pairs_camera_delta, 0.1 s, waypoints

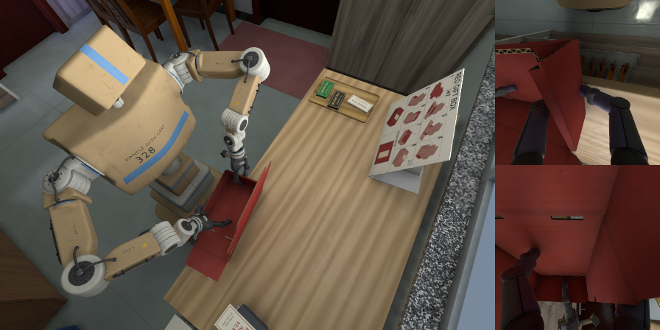R -133 204 978, 34 -5 94, -88 -37 30, 120, tips 0 -68 146, 0 69 147. L -19 68 1026, 13 75 65, 51 -62 60, 3, tips 0 10 143, 0 -10 145. Base. Camera 962, -10 -45 -89

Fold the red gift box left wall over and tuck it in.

R: position x=+4 y=-9 z=+4 rotation rx=+2.0 ry=-0.9 rz=-1.1 grip=+6 thumb thumb_x=+0 thumb_y=-5 thumb_z=+0 index index_x=+0 index_y=+3 index_z=-1 | L: position x=+0 y=+0 z=+0 rotation rx=+0.2 ry=-0.1 rz=-0.2 grip=-3 thumb thumb_x=+0 thumb_y=-21 thumb_z=-12 index index_x=+0 index_y=+31 index_z=-19 | base forward=+0 left=+1 turn_left=+0.0
